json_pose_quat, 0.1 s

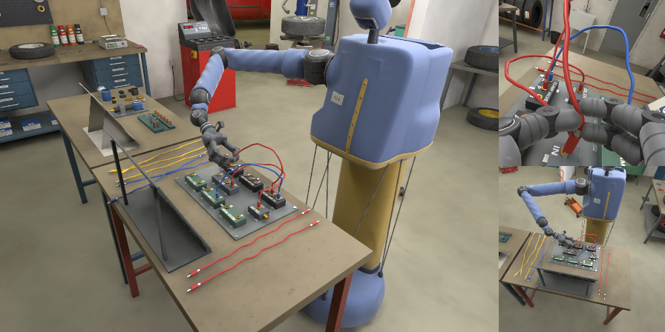R 604 -180 152, 1 91 -41, 97 9 22, 0, tips 0 -12 157, 15 6 160, -15 10 159. Base. Camera 1272 783 830, -53 -68 -51, -79 61 1
{"arm": {"position": [0.604, -0.180, 0.152], "rotation": [0.333, -0.519, -0.658, -0.432], "gripper": 0.000, "thumb": [0.000, -0.012, 0.157], "index": [0.015, 0.006, 0.160], "middle": [-0.015, 0.010, 0.159]}, "base": [0.000, 0.000, 0.000]}

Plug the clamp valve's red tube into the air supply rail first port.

{"arm": {"position": [0.604, -0.180, 0.118], "rotation": [0.331, -0.519, -0.659, -0.432], "thumb": [0.000, -0.001, 0.152], "index": [0.015, -0.003, 0.155], "middle": [-0.015, 0.002, 0.155]}}
